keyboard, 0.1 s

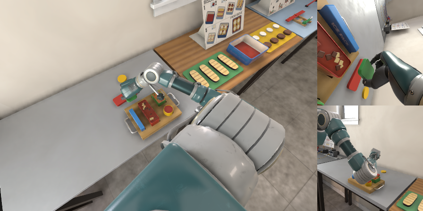R -157 593 381, -32 85 42, -80 0 -60, 35, tips 15 13 124, 15 81 125, 6 45 62, -11 43 56, -22 42 51. Base. Camera 687, 0 88 47, 100 0 0

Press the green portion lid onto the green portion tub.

> d21 r4 x15
